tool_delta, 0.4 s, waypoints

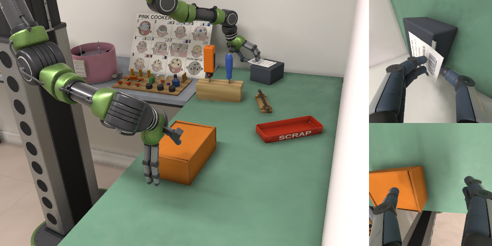R -80 573 847, 17 97 19, -43 24 -87, 126, tips 0 -75 146, 12 74 147, -12 74 147. L 300 611 1710, 73 64 -25, -49 74 46, 14, tips 0 16 145, 12 -16 147, -12 -15 147. Base. Camera 696, -2 48 88, 100 5 0

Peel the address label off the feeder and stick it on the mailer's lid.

R500501500500500499500t500500500i500500500m500500500 L499499496500500500486t500492500i500508500m500509500 B500500500
